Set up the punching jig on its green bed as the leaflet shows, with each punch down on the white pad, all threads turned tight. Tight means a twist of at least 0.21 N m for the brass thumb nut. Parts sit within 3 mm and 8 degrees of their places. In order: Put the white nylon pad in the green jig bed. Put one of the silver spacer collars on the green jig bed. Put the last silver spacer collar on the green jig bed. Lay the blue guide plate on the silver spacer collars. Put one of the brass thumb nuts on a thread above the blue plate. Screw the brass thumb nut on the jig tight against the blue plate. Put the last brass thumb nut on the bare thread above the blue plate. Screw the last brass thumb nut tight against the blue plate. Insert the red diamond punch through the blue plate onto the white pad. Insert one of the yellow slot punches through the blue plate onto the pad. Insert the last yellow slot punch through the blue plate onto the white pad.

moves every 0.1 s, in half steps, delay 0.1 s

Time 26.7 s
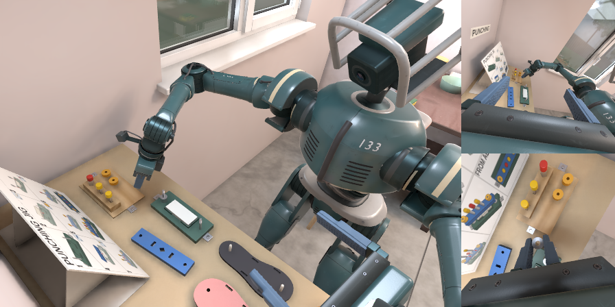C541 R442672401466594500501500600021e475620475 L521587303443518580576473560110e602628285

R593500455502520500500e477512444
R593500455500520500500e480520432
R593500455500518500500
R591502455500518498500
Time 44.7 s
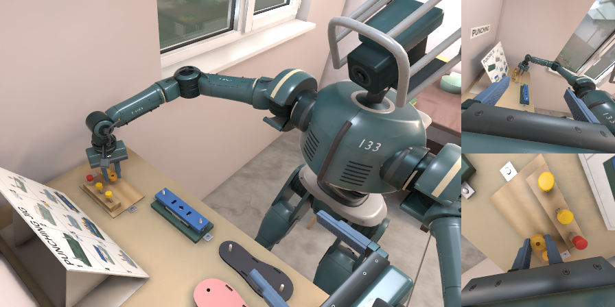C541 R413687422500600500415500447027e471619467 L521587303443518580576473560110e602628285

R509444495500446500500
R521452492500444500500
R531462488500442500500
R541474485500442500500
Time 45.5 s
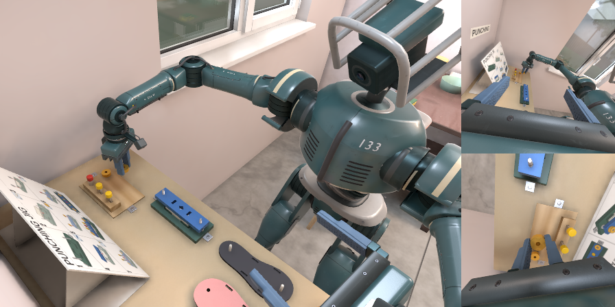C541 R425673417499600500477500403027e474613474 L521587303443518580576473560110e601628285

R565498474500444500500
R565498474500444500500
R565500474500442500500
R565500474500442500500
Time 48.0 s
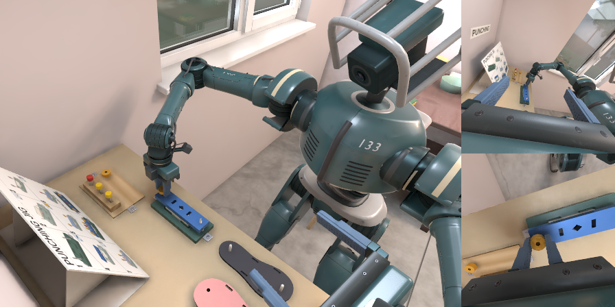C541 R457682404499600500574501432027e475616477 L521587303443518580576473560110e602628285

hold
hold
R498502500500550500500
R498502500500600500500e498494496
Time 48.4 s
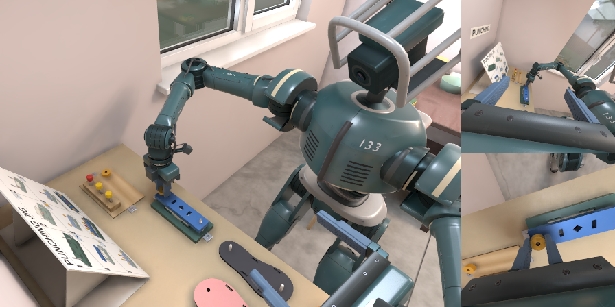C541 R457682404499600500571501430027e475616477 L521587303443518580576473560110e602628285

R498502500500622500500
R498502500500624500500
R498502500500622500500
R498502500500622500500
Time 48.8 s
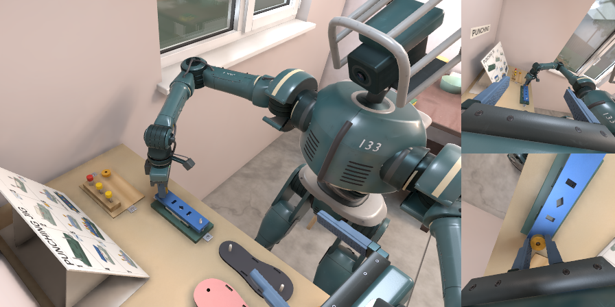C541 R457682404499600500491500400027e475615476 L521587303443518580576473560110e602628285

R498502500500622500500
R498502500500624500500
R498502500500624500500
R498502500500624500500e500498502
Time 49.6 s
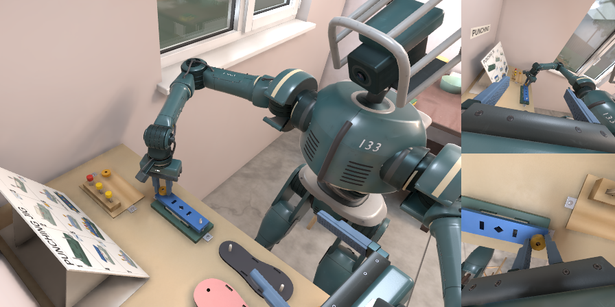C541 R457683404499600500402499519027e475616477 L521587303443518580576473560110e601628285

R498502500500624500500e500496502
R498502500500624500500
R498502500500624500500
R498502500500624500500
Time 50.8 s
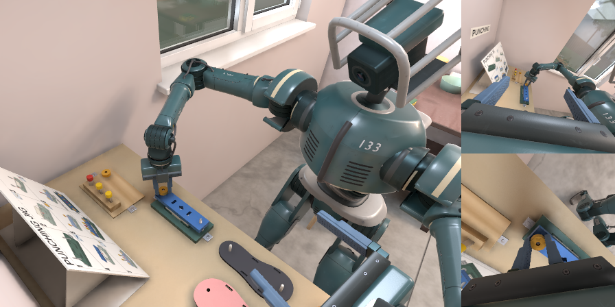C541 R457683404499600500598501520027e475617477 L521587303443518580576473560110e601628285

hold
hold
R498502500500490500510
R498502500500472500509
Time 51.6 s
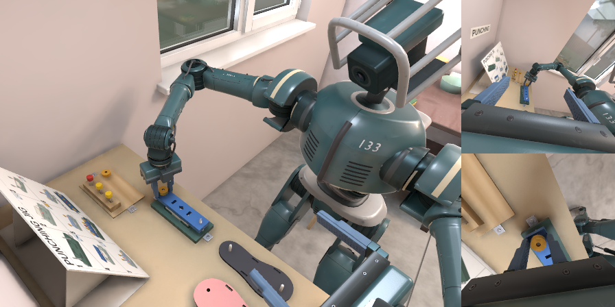C541 R457683404499600500583501556036e475617477 L521587303443518580576473560110e601628285

R500500500500378500500e498492496
R500500500500378500500
R500498498500378500500
R500500500500376500500
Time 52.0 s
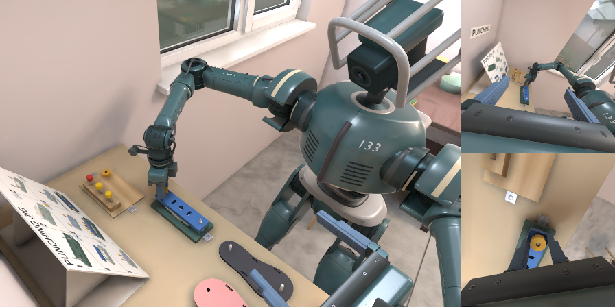C541 R457683404499600500497500600036e475616477 L521587303443518580576473560110e601628285

R500500500500378500500
R500500500500378500500
R500500500500378500500
R500500500500378500500
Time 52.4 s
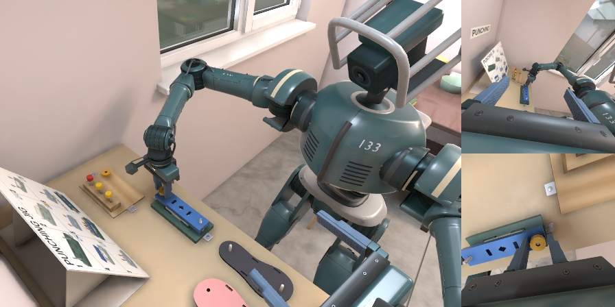C541 R457683404499600500420499559036e475617476 L521587303443518580576473560110e601628285

R500500500500378500500e500496502
R500500500500378500500
R500500500500376500500
R500500500500378498500
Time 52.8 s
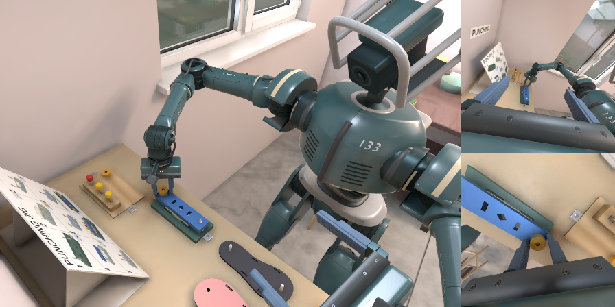C541 R457683404499600500404499474036e475616476 L521587303443518580576473560110e601628285

R500500500500378498500e500496502
R500500500500378500500
R500500500500378500500
R500500500500378500500
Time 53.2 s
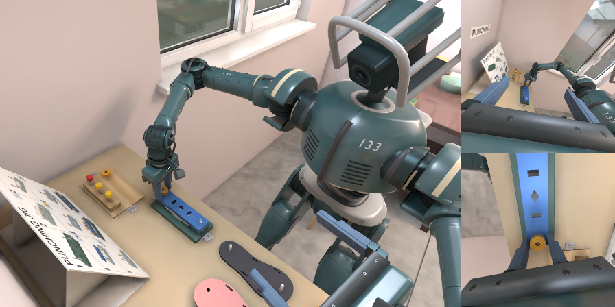C541 R457683404499600500450500413036e475616476 L521587303443518580576473560110e602628285

R500500500500378500500
R500500500500378500500e500496502
R500500500500378500500
R500500500500386500464
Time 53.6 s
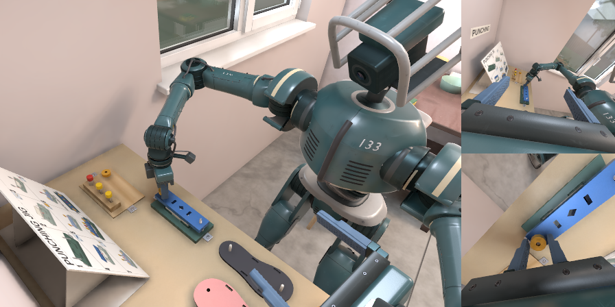C541 R457683404499600500548501412036e475616476 L521587303443518580576473560110e602628285

R500502500500428500500
hold
R500500500500496500500
R500500500500508500500
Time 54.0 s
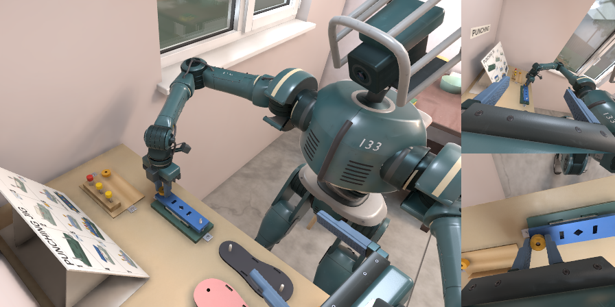C541 R457683404499600500580501440027e475616476 L521587303443518580576473560110e602628285

R500500500500550500500
R500500500500596500500e498492498
R500500500500618500500
R500500500500620500500
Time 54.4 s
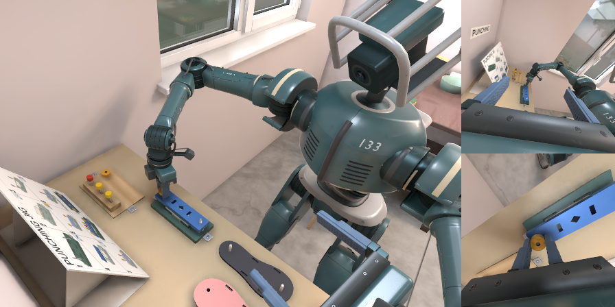C541 R457683404499600500554500416027e475615476 L521587303443518580576473560110e602628285

R500500500500620500500
R500500500500622500500
R500500500500624500500
R500500500500624500500
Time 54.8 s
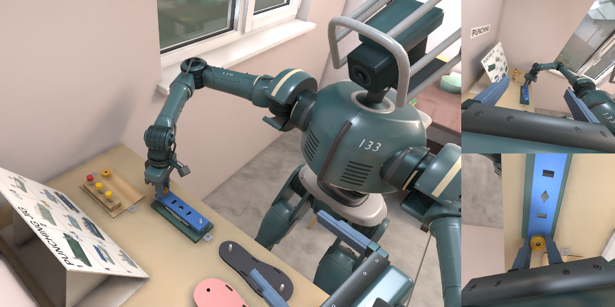C541 R457683404499600500458500409027e475616476 L521587303443518580576473560110e602628285

R500500500500622500500
R500500500500622500500
R500500500500622500500e500498502
R500500500500622500500
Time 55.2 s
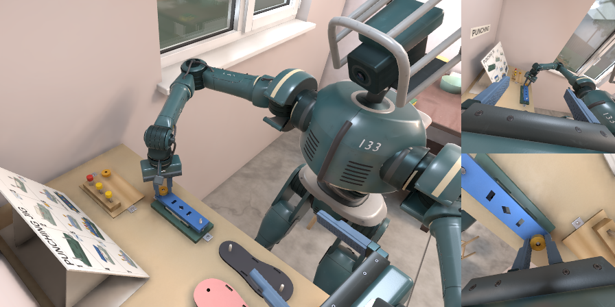C541 R457683404499600500406499466027e475617477 L521587303443518580576473560110e602628285

R498500500500620500500
R498500500500622500500
R498500500500624500500
R498500500500622500500e500498500
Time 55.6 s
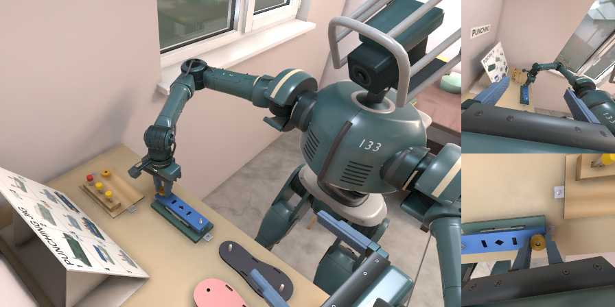C541 R457683404499600500415499552027e475617477 L521587303443518580576473560110e602628285

R498500500500622500500
R498500500500622500500
R498500500500622500500
R498500500500620500500e498494496
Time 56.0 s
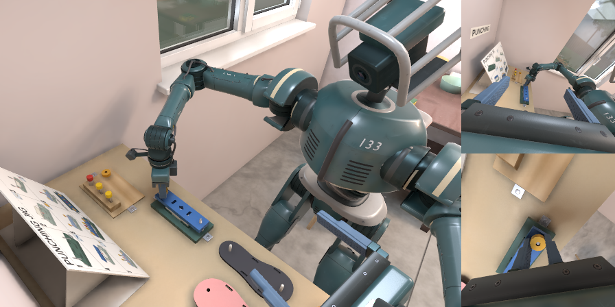C541 R458683404499600500488500599027e475617477 L521587303443518580576473560110e602628285

R498500500500622500500
R498500500500624500500
R498500500500622500500
R498500500500612500500
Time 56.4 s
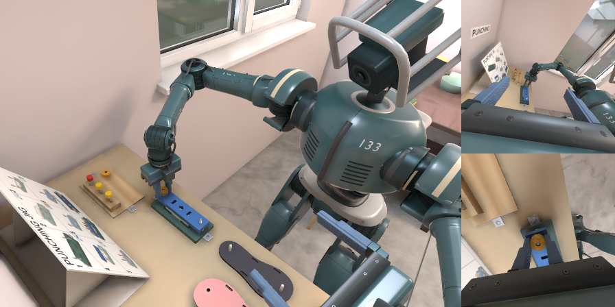C541 R457683404499600500578501563027e475617477 L521587303443518580576473560110e602628285

R498500500502572500500
R498500500500528500500
hold
hold
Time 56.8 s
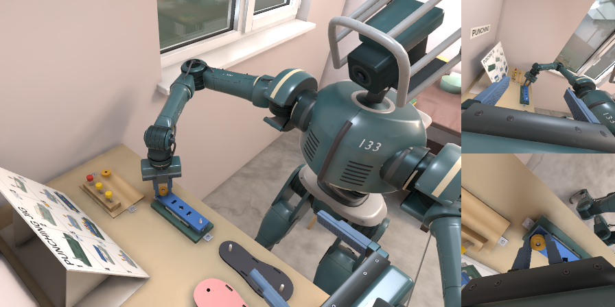C541 R457683404499600500597501524027e475617477 L521587303443518580576473560110e602628285

R498500500500488500510
R498500500500470500509
R500500500500432500500
R502500500500398500500
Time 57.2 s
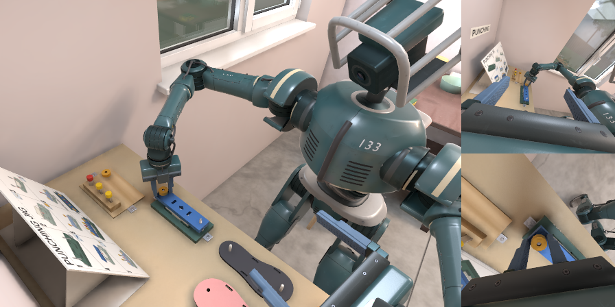C541 R457683404499600500592501539036e475617477 L521587303443518580576473560110e602628285

R502500502500382500500
R500500500500380500500e500496502
R500500500500378500500
R500500500500378500500
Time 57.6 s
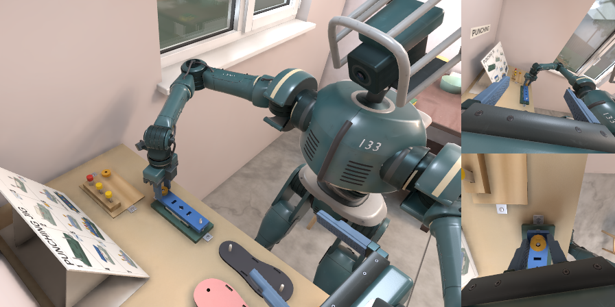C541 R457683404499600500531500595036e475617477 L521587304443518580576473560110e602628285

R500502500500378500500
R500500500500378500500
R500500500500378500500e498492498
R500500500500376500500
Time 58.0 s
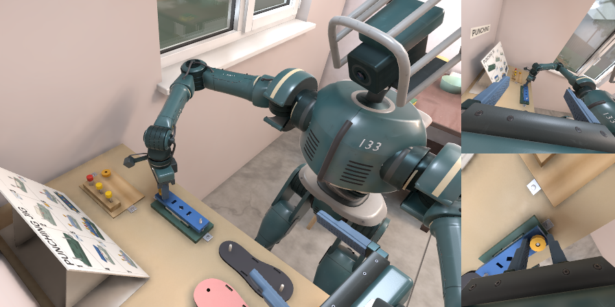C541 R457683404499600500445499583036e475617476 L521587303443518580576473560110e602628285

R500498500500378500500
R500500500500380500500
R500500500500378500500
R500500500500378500500
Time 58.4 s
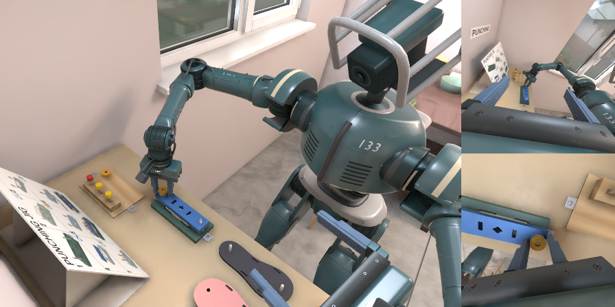C541 R457683404499600500400499509036e475616476 L521587303443518580576473560110e601628285

R500500500500378498500
R500500500500378498500e500496502
R500500500500378500500
R500500500498378500500
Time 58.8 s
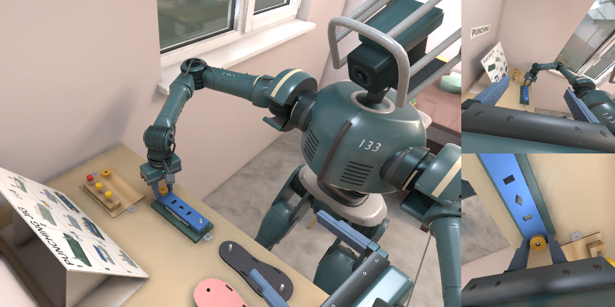C541 R457683404500600500432500427036e475616476 L521587304443518580576473560110e601628285

R500500500500378500500
R500500500500380500500e498494496
R500500500500378500500
R500500500500378500500
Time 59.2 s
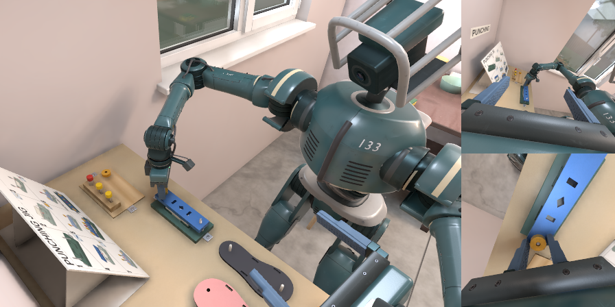C541 R457683404499600500514500401036e475616476 L521587303443518580576473560110e602628285

R500500500500378500500
R500500500500386500464
R500500500500426500500
hold
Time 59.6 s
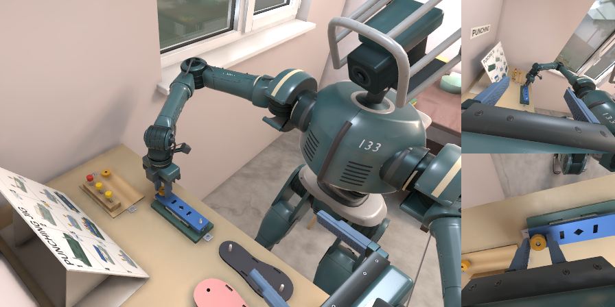C541 R457683404499600500579501439034e475616476 L521587303443518580576473560110e601628285

hold
R498500500500508500500
R498500500500550500500
R498500500500596500500
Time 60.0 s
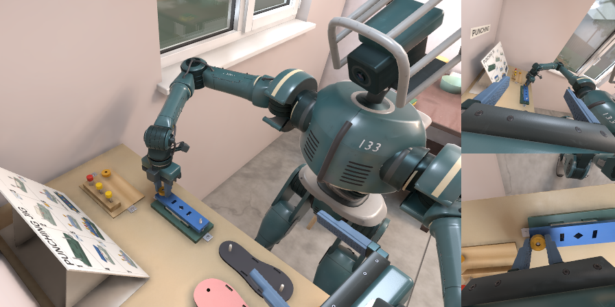C541 R457683404499600500583500444027e475616476 L521587303443518580576473560110e601628285

R500500500500618500500e500498500
R500500500500622500500
R500500500500622500500
R498500500500622500500
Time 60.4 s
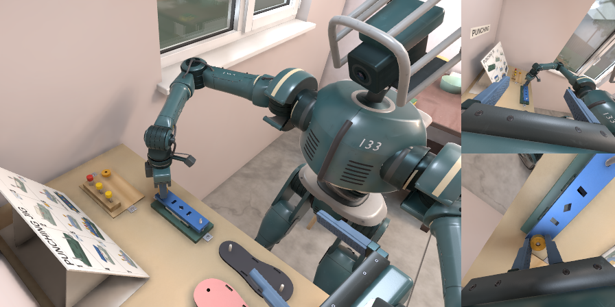C541 R457683404499600500523500403027e475616476 L521587304443518580576473560110e602628285

R500500500500622500500
R500500500500622500500e498494496
R500500500500622500500
R498500500500622500500
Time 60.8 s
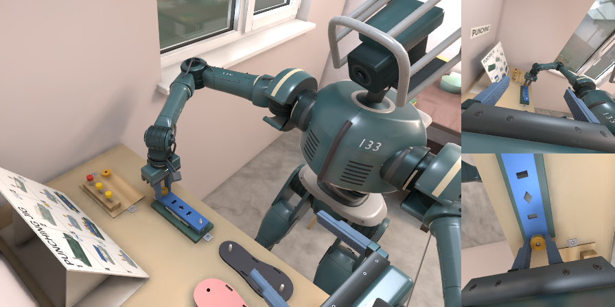C541 R457683404499600500430499429027e475616476 L521587303443518580576473560110e602628285

R498500500500622500500
R498500500500622500500
R498500500500622500500
R498500500500624500500
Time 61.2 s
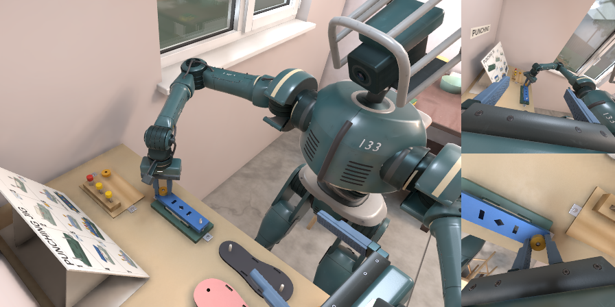C541 R457683404499600500400499499027e475616476 L521587303443518580576473560110e602628285

R498500500500622500500
R498500500500622500500e498496496
R498500500500622500500
R498500500500622500500
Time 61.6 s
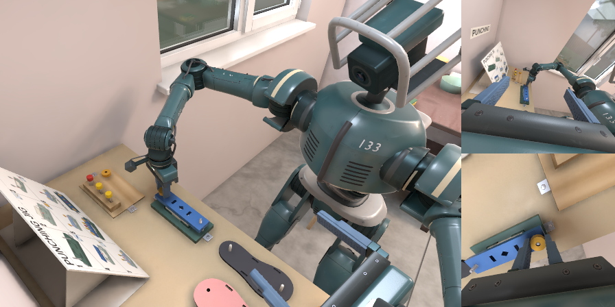C541 R457683404499600500447499584027e475617476 L521587303443518580576473560110e601628285

R498500500500624500500
R498500500500622500500
R498500500500622500500
R498500500500622500500
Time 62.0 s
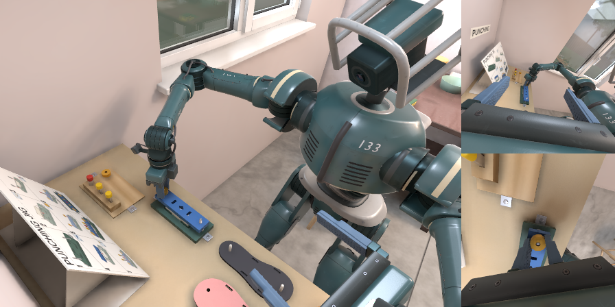C541 R457684404499600500522500597027e475617477 L521587303443518580576473560110e601628285

R498500500500624500500e500498500
R498500500500616500500
R498500500500572500500
R498500500500528500500
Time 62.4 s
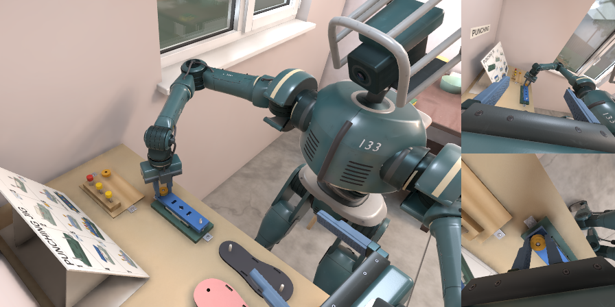C541 R457684404499600500592501538027e475617477 L521587303443518580576473560110e601628285

hold
hold
R498500500500488500510
R498500500500470500509
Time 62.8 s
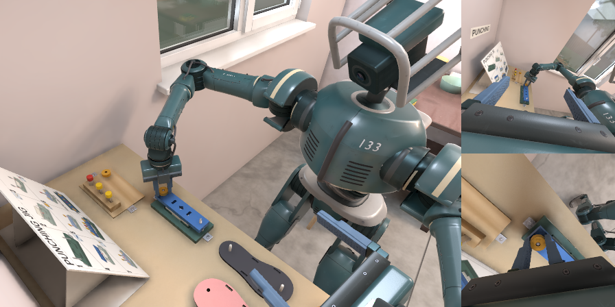C541 R457684404499600500594501534027e475617477 L521587303443518580576473560110e602628285

R500500500500432500500
R502502500500398500500
R502502500500382500500e498492496
R500500500500380500500
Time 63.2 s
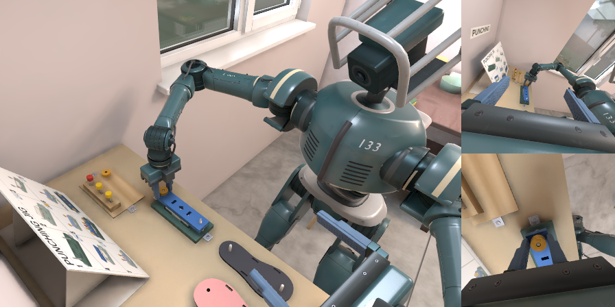C541 R457684404499600500569501572036e475618477 L521587303443518580576473560110e601628285

R500498500500378500500
R500500502500378500500
R500500500500380500500
R500500500500378500500
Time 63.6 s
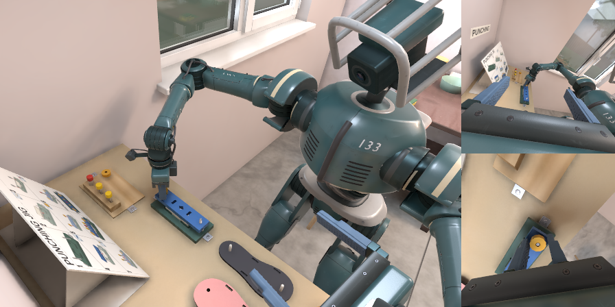C541 R457684404499600500476500597036e475617476 L521587303443518580576473560110e602628285

R500500500500378500500
R500500500500378500500
R500500500500378500500e500496502
R500500500500378500500
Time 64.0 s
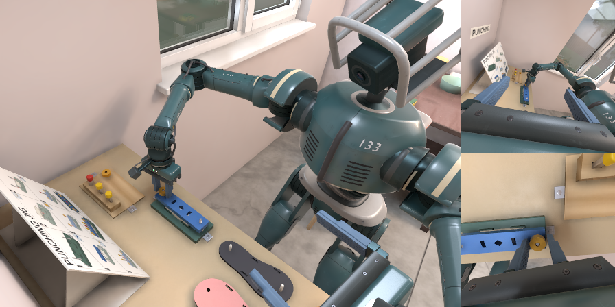C541 R457684404499600500414499551036e475617476 L521587303443518580576473560110e602628285

R500500500500378500500
R500500500500378498500
R500500500500378498500
R500500500500378500500e498492496
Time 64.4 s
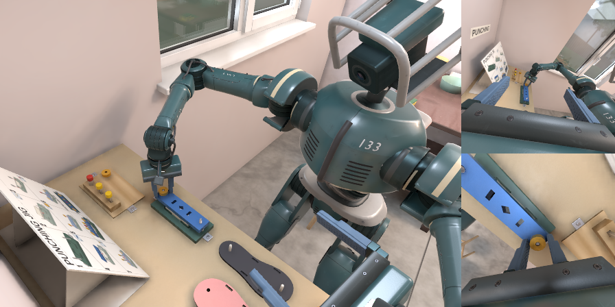C541 R457684404499600500406499465036e475617476 L521587303443518580576473560110e602628285

R500500500500378500500
R500500498500378500500
R500500500500378500500
R500500500500378500500
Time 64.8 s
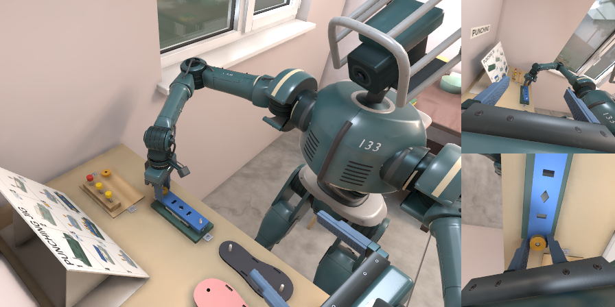C541 R457684404499600500480500402036e475616476 L521587303443518580576473560110e602628285

R500500500500378500500
R500500500500378500500
R500500500500378500500
R500500502500386500464e500494502
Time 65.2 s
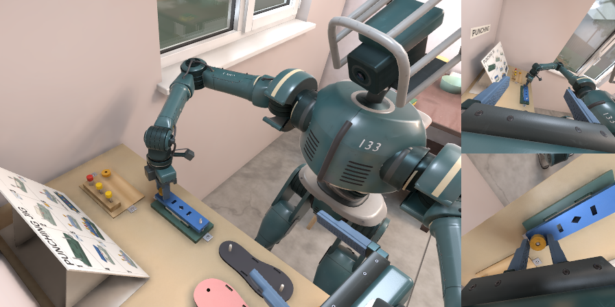C541 R457684404499600500564501423036e475616476 L521587303443518580576473560110e602628285

R500500500500428500500
R500500500500472500500
hold
R500500500500508500500
